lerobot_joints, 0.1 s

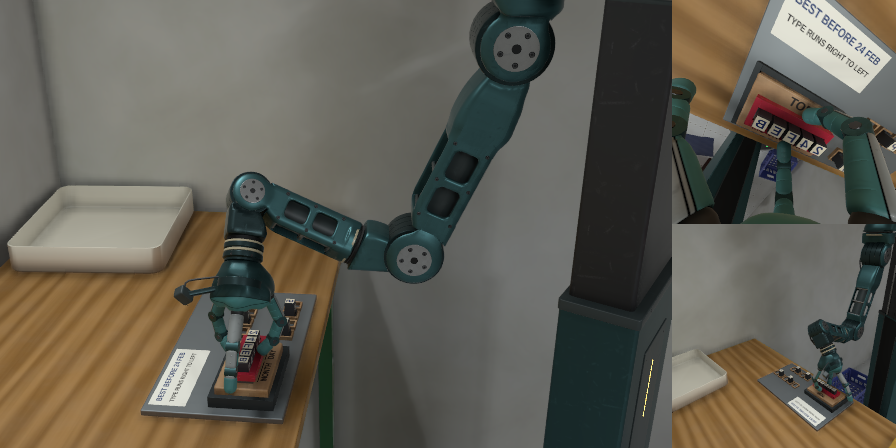R joints -31 15 100 42 -107 109, 371 255 72, 1 0 -100, 46 -89 0, 94, tips 0 -105 141, 29 17 152, -24 14 150. Torso joints 727. Base. Camera -364 1090 780, 51 -76 -41, -83 -56 -1
{"j1.pos": -30.9, "j2.pos": 15.4, "j3.pos": 100.1, "j4.pos": 41.9, "j5.pos": -106.8, "j6.pos": 108.8, "grip.pos": 64, "thumb_x.pos": 0.0, "thumb_y.pos": -104.8, "thumb_z.pos": 140.7, "index_x.pos": 29.3, "index_y.pos": 16.9, "index_z.pos": 152.1, "middle_x.pos": -23.6, "middle_y.pos": 13.6, "middle_z.pos": 149.8, "t1.pos": 726.9, "forward.pos": 0.0, "left.pos": 0.0, "turn_left.pos": 0.0}

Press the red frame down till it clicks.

{"j1.pos": -30.5, "j2.pos": 14.9, "j3.pos": 101.6, "j4.pos": 42.5, "j5.pos": -107.8, "j6.pos": 109.6, "grip.pos": 100, "thumb_x.pos": 0.0, "thumb_y.pos": -73.5, "thumb_z.pos": 152.4, "index_x.pos": 76.7, "index_y.pos": 44.2, "index_z.pos": 147.1, "middle_x.pos": -83.0, "middle_y.pos": 48.3, "middle_z.pos": 143.4, "t1.pos": 726.6, "forward.pos": -0.3, "left.pos": 0.0, "turn_left.pos": 0.0}
